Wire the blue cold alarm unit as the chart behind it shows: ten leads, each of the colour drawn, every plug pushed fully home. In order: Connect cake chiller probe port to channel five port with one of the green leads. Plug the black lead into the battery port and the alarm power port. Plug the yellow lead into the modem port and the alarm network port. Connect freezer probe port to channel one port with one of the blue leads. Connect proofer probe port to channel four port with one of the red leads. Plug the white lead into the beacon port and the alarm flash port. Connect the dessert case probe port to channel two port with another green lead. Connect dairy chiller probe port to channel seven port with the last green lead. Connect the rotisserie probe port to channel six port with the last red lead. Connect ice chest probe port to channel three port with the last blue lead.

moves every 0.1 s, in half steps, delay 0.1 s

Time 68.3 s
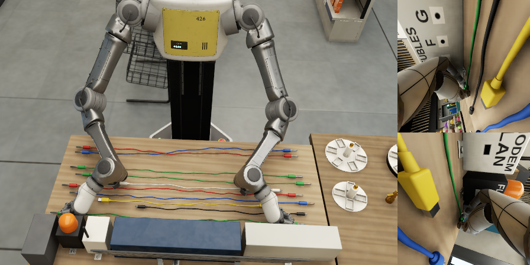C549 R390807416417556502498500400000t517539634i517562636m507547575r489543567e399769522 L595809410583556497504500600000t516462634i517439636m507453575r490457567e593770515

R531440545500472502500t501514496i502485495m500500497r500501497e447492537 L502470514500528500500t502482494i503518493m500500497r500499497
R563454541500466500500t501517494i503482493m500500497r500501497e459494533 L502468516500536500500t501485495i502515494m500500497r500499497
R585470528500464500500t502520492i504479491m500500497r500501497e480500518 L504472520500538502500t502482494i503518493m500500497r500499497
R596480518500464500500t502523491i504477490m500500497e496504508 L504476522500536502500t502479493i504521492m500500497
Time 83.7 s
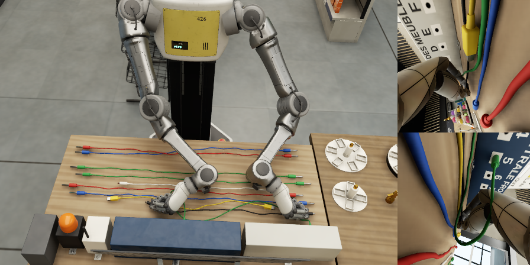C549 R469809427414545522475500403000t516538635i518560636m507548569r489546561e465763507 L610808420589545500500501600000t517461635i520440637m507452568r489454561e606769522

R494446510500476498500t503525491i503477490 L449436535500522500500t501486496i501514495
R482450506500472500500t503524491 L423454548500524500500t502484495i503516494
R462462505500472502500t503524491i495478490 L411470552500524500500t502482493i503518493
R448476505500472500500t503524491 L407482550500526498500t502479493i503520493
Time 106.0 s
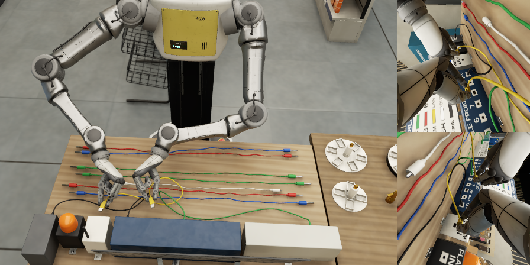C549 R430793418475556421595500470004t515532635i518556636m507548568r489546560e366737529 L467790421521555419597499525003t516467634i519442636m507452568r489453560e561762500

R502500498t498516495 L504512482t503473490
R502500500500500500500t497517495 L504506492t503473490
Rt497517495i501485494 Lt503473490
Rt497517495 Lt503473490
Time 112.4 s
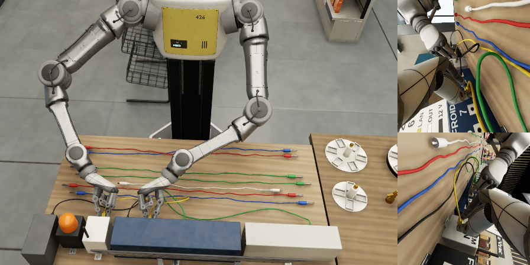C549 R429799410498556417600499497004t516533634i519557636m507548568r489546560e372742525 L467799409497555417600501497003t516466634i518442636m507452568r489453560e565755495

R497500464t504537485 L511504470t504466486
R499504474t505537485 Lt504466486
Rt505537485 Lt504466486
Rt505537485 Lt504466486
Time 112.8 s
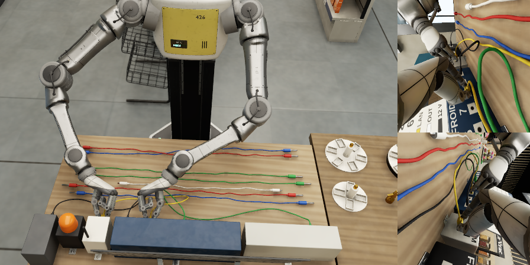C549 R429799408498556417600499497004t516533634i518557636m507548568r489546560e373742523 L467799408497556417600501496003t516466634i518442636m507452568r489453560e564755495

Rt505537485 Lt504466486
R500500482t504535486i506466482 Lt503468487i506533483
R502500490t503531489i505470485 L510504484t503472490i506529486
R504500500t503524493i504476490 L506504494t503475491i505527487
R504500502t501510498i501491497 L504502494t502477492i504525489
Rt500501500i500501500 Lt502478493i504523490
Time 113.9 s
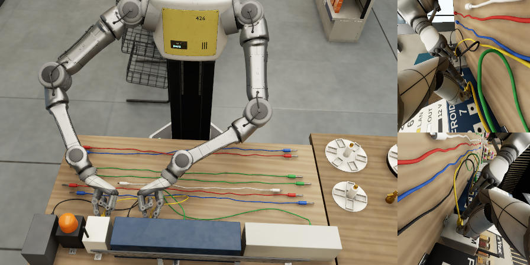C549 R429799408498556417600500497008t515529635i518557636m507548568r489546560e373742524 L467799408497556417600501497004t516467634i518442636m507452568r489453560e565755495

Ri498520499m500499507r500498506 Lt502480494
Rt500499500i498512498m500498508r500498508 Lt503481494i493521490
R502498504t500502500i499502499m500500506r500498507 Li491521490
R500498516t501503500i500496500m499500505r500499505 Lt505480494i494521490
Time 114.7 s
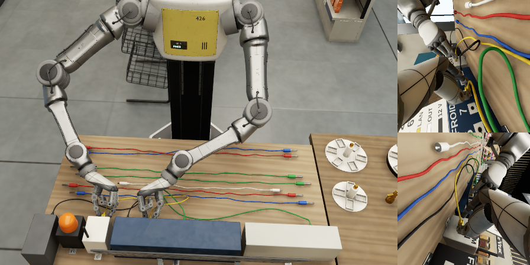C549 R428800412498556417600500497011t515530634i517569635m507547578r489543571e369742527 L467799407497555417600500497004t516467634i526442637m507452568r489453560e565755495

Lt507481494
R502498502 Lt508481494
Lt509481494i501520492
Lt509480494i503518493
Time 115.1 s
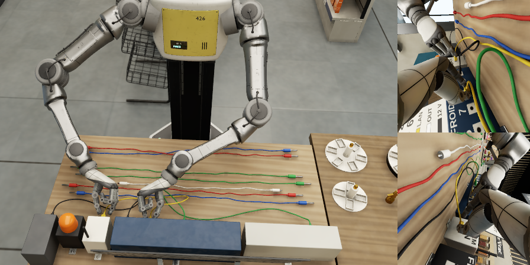C549 R428800414498556417600500497009t516533634i517569635m507546580r489544571e368742529 L467800407497556417600500497004t516467634i518442636m507452568r489453560e565755495

Rt500499500 Lt509480494
Rt500503500i500496500 Lt509480494
Lt509480494
Ri500496500 Lt509480494
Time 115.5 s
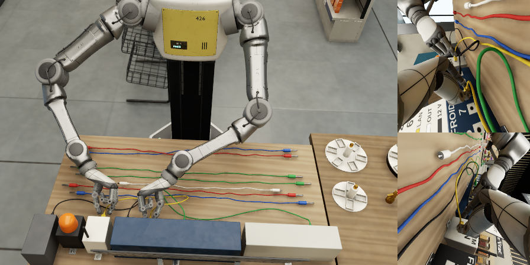C549 R428800415498556417600500497008t516533634i517568635m507546580r489544571e368742529 L467800407497556417600500497004t516467634i518441636m507452568r489453560e565755495

Rt500503500i500496500 Lt509480494
Ri500496500 Lt509480494
Rt500503500i500495500 Lt509480494
Rt501503500i501495500 Lt509480494
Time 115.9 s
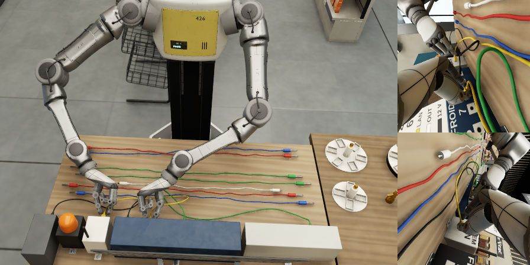C549 R428800415498556417600500497001t516537634i517562635m507547580r489544571e368742529 L467800407497556417600500497004t516467634i518441636m507452568r489453560e565755495

Ri501495500 Lt509480494
Rt501503501i501495500 Lt509480494
Ri500499500 Lt509480494
Rt500503499i500495498 Lt509480494
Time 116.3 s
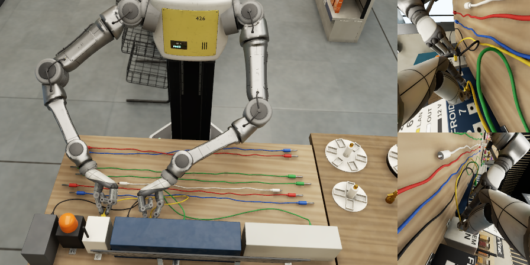C549 R428800415498556417600500497000t517539635i518558636m507547580r489544571e368742529 L467800407497556417600500497004t516467634i518441636m507452568r489453560e565755495

Rt501511496i502486495m500500498r500500498 Lt509480494
Rt501511497i502489497m500500497r500500497 Lt509480494
Rt501511497m500500496r500500497 Lt509480494
Rr500501497 Lt509480494
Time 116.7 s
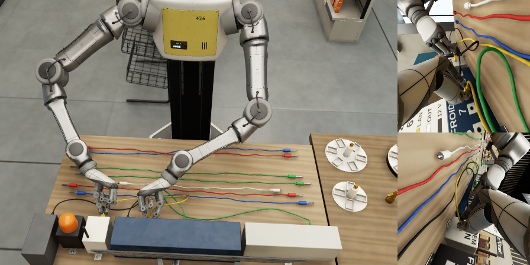C549 R428800415498556417600500497000t517540635i518556636m507547578r489544569e368742529 L467800407497556417600500497004t516467634i518441636m507452568r489453560e565755495

Rt501510497m500501498 Lt509480494
Rt501510497 Lt509480494
Lt509480494
Lt509480494
R504498500 Lt509480494
R506498500 Lt509480494
R504498496 Lt509480494
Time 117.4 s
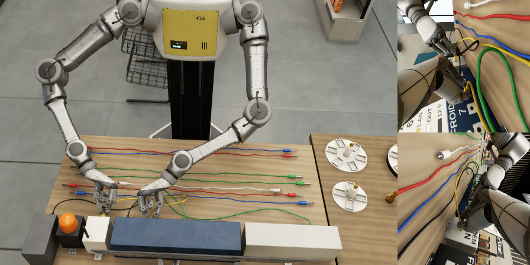C549 R428800415498556417600500497000t517540634i518557636m507548575r489545566e368742529 L467800407497556417600500497004t516467634i518441636m507452568r489453560e565755495

R502500490 Lt509480494
R500498486 Lt510480494
R500498484t501511497i501487495m500500499r500500499 Lt510480494
R500498480t501512497i502486495m500500498 Lt510480494
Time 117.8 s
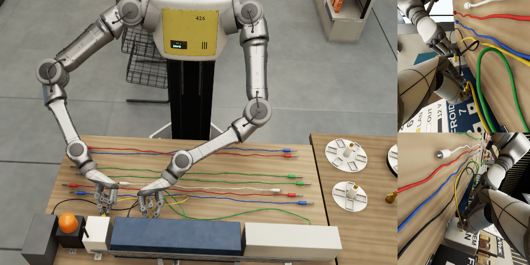C549 R428800414498556417600500497000t517540634i518557636m507548575r489545566e369742528 L467800407497555417600500497004t516467634i518441636m507452568r489453560e565755495

R497496476t501513496i502485494m500500497r500500498 Lt510480494
R497496476t502514496i503484494r500501498 Lt510480494
Rt501515495i503482493m500500498r500501498 Lt510481494
Rt502516495i504481493m500500498r500501498 Lt509481494
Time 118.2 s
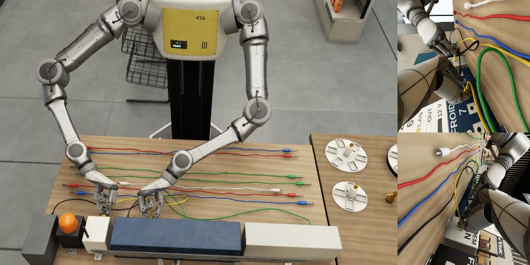C549 R428800413498557418600499497000t517541634i518557636m507548572r489545564e370741527 L467800407497555417600500497004t516467634i518441636m507452568r489453560e564755495

Rt502518494i504480492 L504500498t510480494
Rt502519493i504479491m500501498r500500498 Lt510480494
R500500484t502520493m500501498r500501498 Lt509481494
R500500480t502520493 Lt509481494
R500500478t502519493m500500499 Lt509481494
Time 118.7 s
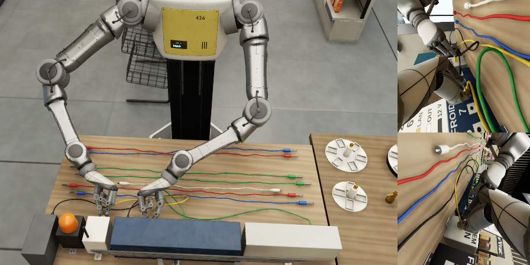C549 R428799413498556417600499497000t517541634i518557636m507549569r489546561e370741527 L467800407497555417600500497004t516467634i518441636m507452568r489453560e564755495

R500500476t502519493 Lt509481494
Rt502519493m500500499 Lt509481494
Rt502519493 Lt509481494
Rt502519493 Lt509481494
Rt502519493 Lt509481494
R500500478t502519493 Lt509481494
R500500488t502519493 L504500498t509481494
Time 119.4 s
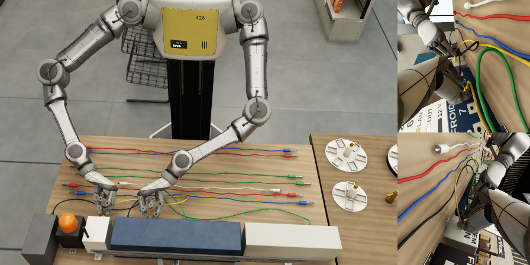C549 R428799412498557418600499497000t517541634i518556636m507549568r489547561e370741526 L467800407497555417600500497004t516466634i518441636m507452568r489453560e564755495

R502500500t502519494 L504500500t508485496i502515494
R502500502t501514495i502486494m500499502r500499502 Lt503494499i501506498
Rt500502499i500501499m500499506r500497506 L504500500500500500500t500501500i501500500
Rt499492500i499512500m500499511r500498507 Li501500500
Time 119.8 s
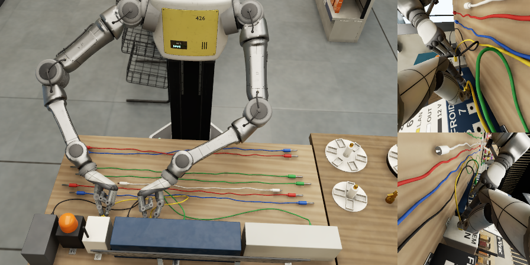C549 R428799413498556417600500497000t517540634i518556636m507549568r489547561e369741527 L468800407497555417600500497004t516466634i517441636m507452568r489453560e565755495

Rt498490500i498513499r500499506 Lt500501500i500499500
Rt498490500i498513500r500499505 Lt500501500
Rt499496500i499505500m500500502 Lt499503500i499498500
Lt499506500i499494499m500500502r500501503
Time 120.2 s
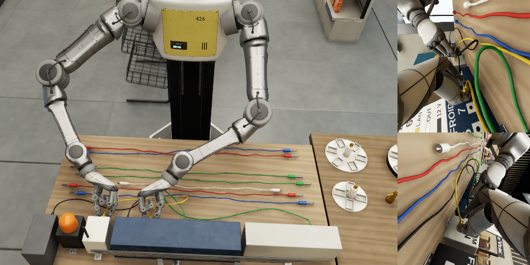C549 R428800412498556417600500497011t515531634i516569635m507547579r489544569e370742527 L468800407497556417600500497007t516468634i518438637m507452568r489453560e565755495

Rt500501500r500500501 Li498489498m500503504r500502506
Lt500502500i499492498m500501507r500503507
Lt500499500i499497500m500500505r500502507
Lt501498500m500500503r500501505
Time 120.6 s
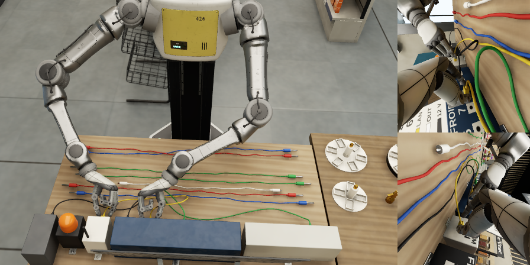C549 R428800412498556417600500497012t515531634i516570635m507547580r489543571e369742528 L468800407497556417600500497015t515473634i517430635m507454571r489455564e565755495

Lt501497500m500500502
Lt500497500m500500502r500500502
L502496504m500500502
R502494504 L502486510m499500502
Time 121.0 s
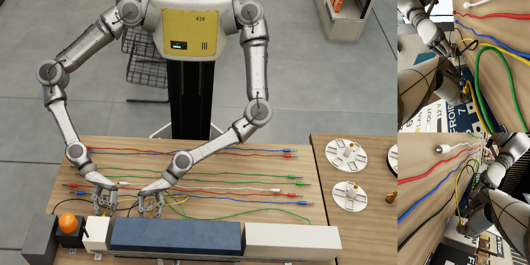C549 R428800412498556417600500497012t515531634i516570635m507547580r489543571e369742528 L468800407497556417600500497013t515471634i516429636m507454576r489457570e565755495

R502488506 L502474518t500499500m499500502
R504482510500508500500 L501462538500494500500m500500502
R504476516500516500500 L505454556500484500500m500500502
R504472520500522500500 L537460555500476500500m500499502
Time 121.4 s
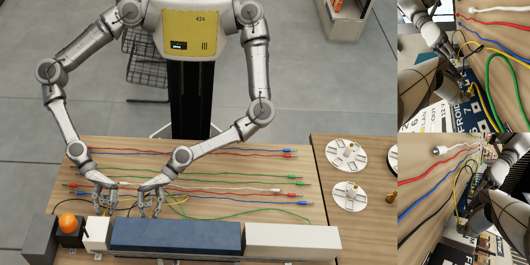C549 R428798413496556417600500495012t515531634i516570635m507547580r489543571e368740528 L468795411499556417600500499011t515469634i516429636m507454578r489457571e568754495

R506470522500528500500 L573474547500472500500
R508472524500532502500e492478498 L597488532500470500500e559518525
R507476526500532502500e494478496 L602494522500468500500e557516525
R499480526498532500500e496486498 L604496516500468500500e551516527
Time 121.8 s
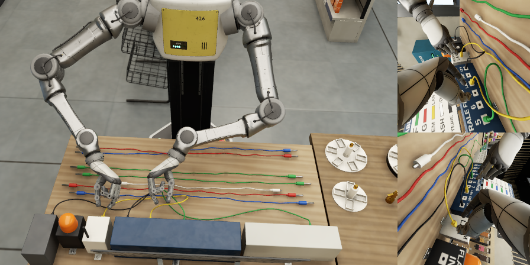C549 R428792418479556420597500475012t515531634i516570635m507547580r489543571e365736530 L482789421515556418598500518011t515469634i516429636m507453580r489457571e579757499

R491484528498532500500e498494500 L604498514500468498500e549516529
R483488526500532500500 L604498512500468498500e547514529
R480492524500532500500 L604498512500466500500e545512529
R478496522500532502500 L606500510500466500500e543510529
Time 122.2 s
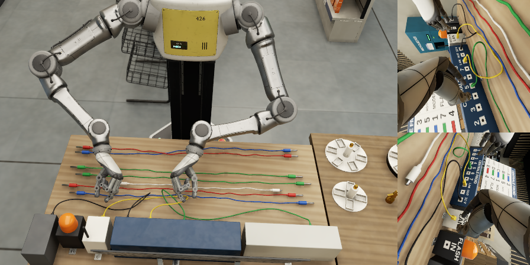C549 R425789424461556427588499452012t515531634i516570635m507547580r489543571e364733530 L505788424533556424592500540011t515469634i516429636m507453580r489457571e591761506

R478498520500532502500 L608500508498468498500e541506527
R476498518500532502500 L608502508500468498500
R476498516500532500500 L606500508500468500500
R476498516500532500500 L606502506500468498500
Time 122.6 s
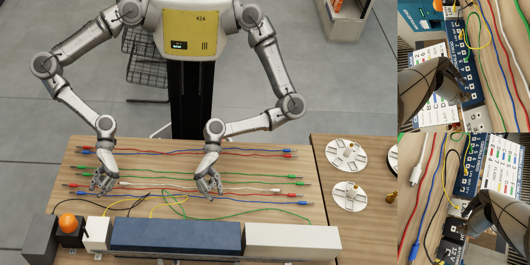C549 R419789428444556439574500432012t515531634i516570635m507547580r489543571e365735530 L528789426550556434579501561011t515469634i516429636m507453580r489457571e601762512

R474498515500532502500 L606502506500466498500e534498523
R474500515500532502500 L606502508500466500500e532496523
R476502514500532500500 L606502506500468500500e532496523
R474504517500532500500 L608502506500468498500e530496523
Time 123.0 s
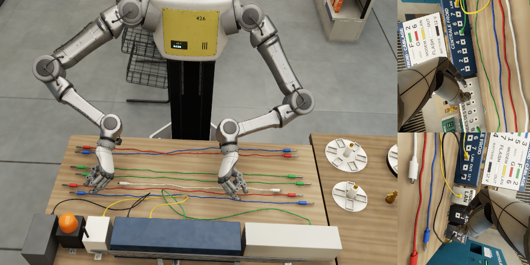C549 R413789432431556454555500417012t515531634i516570635m507547580r489543571e367739529 L551789428564556448563501578011t515469634i516429636m507453580r489457571e610762519

R474506515500532502500 L606502506500468498500e528496521
R474508513500532502500 L604504506500468500500e524494520
R476512512500532500500 L604504506500468498500e524494520
R482518510500532500500 L604506508500468498500e522494520
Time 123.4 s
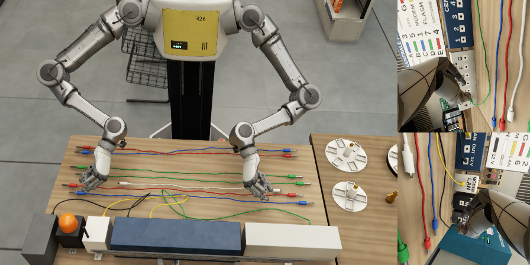C549 R406790436422556472534500406012t515531634i516570635m507547580r489543571e370743528 L575790429575556465542501591011t515469634i516429636m507453580r489457571e617761524

R486526506500532502500 L604508506500468500500e520494518
R492528500500532502500 L596514504500470500500e512498512
R498528498500530500500 L586522504500470498500e504504508
R502522498500524500500 L560530503500476498500e492510502
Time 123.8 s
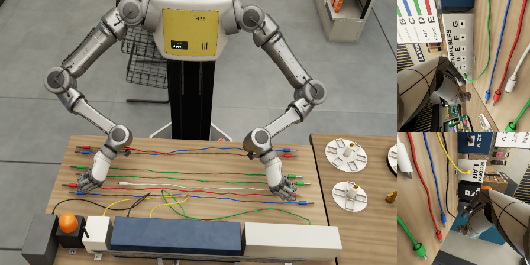C549 R403796438418556492510500400012t515531634i516570635m507547580r489543571e377749524 L598792431581556483520500598011t515469634i516429636m507453580r489457571e622760528

R502518500500516502500 L530536503500484500500e484514498
R500512500500508500500 L510532502498492500500
R498506502 L502522502
hold
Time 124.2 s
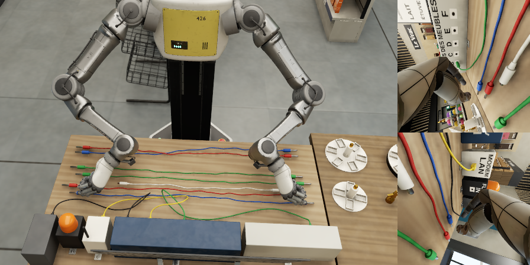C549 R403800438417556503496500400012t515531634i516570635m507547580r489543571e383753521 L607800432582556494507500600011t515469634i516429636m507453580r489457571e620762529

hold
L498498502
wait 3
L498498502
R498500502 L496498502
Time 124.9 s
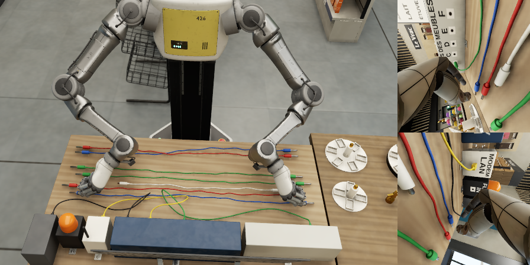C549 R403801438417556503497500400012t515531634i516570635m507547580r489543571e383753521 L607801432583556494507501600011t515469634i516429636m507453580r489457571e620763530

hold
R498498502
hold
hold
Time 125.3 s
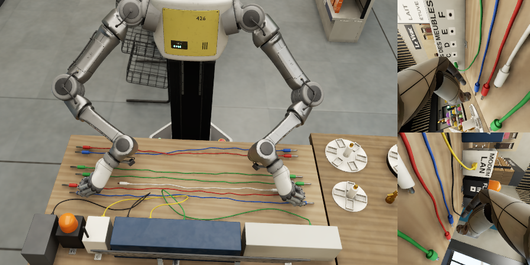C549 R402801438417556503497500400012t515531634i516570635m507547580r489543571e382753521 L607801432583556494507501600011t515469634i516429636m507453580r489457571e620763529

R498512502 L502512502500494500500
R498528502 L502526502500490500500
R498534502 L502532500500492500500
R498530502 L500530500
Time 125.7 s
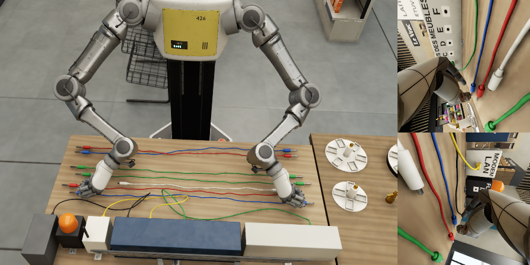C549 R402805438417556503496500400012t515531634i516570635m507547580r489543571e383755522 L607805432583556498502501600011t515469634i516429636m507453580r489457571e618764529

R500524502 L500522502
R500516502498500500500 L500514504
R500506502
L498506502
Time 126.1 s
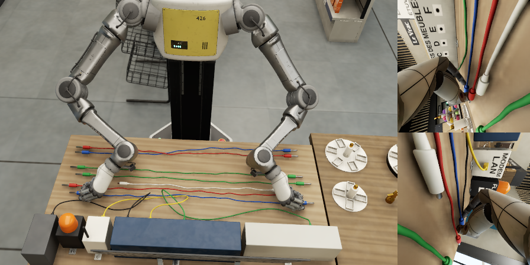C549 R402809438417556503496500400012t515531634i516570635m507547580r489543571e385757522 L607809432583556498501501600011t515469634i516429636m507453580r489457571e616766529

hold
Rt500501500i500498500 L500504502t500499500i500503499
Rt501504500i501495500 Lt501496500i501506500
hold
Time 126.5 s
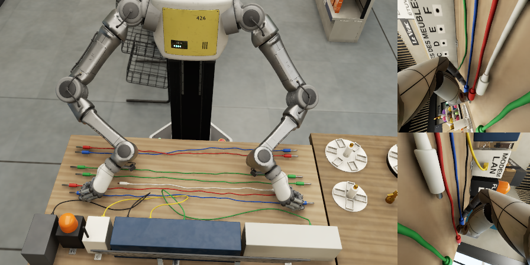C549 R402809438417556503496499400011t515531634i516570635m507547580r489543571e385757522 L607809432583556498502500600010t515469634i516431635m507453580r489457571e615766529

Rt501505500i501494500 Lt501496500i501505500
Rt501506500i501493500 Lt501497501i501506500
Rt501506500i501492500 Lt501497500i501507499
Rt501507499i501491499 Lt501496500i501507499
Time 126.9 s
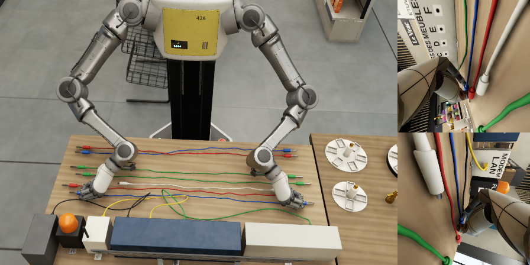C549 R402809438417556503496499400008t516533635i516568637m507547580r489543571e385757522 L607809432583556498502501600004t516464634i517435636m507453580r489457571e615767529

Rt501508499i501490499 Lt500494498i501508497
Rt501508499i501490498 Lt502484494i503518493m500500497r500499497
Rt501507498i502490497 Lt503474490i505527488r500500497
Rt502517494i504481492m500500498r500500497 Lt503472488i506528487m500500496r500500497
